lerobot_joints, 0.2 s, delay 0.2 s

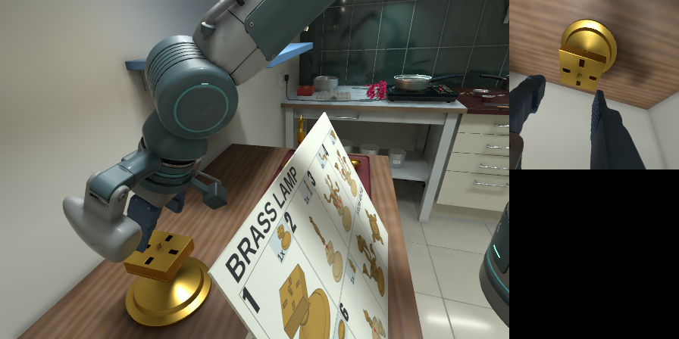R joints -42 49 78 -27 28 47, 639 477 152, 48 15 -87, -28 96 1, 74. Torso joints 253. Base. Camera 314 626 412, 53 -72 -45, -82 -57 -5
{"j1.pos": -42.0, "j2.pos": 49.1, "j3.pos": 78.1, "j4.pos": -27.4, "j5.pos": 27.5, "j6.pos": 47.3, "grip.pos": 82, "t1.pos": 252.8, "forward.pos": 0.0, "left.pos": 0.0, "turn_left.pos": 0.0}

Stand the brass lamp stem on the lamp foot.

{"j1.pos": -39.2, "j2.pos": 38.5, "j3.pos": 89.1, "j4.pos": -33.8, "j5.pos": 29.9, "j6.pos": 54.8, "grip.pos": 51, "t1.pos": 252.8, "forward.pos": 0.0, "left.pos": 0.0, "turn_left.pos": 0.0}
